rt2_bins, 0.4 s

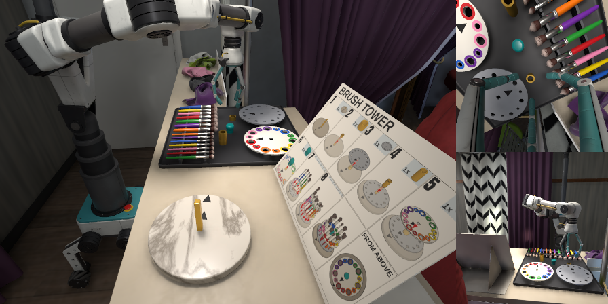R 606 -57 87, -1 0 -100, -47 88 0, 70, tips 0 -40 200, 37 21 200, -37 21 200. Base. Camera 489 -973 466, 9 83 -56, 99 -11 0

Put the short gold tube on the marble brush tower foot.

0 128 128 121 128 128 128 190 128 134 128 121 124 128 135 124 128 128 128 128
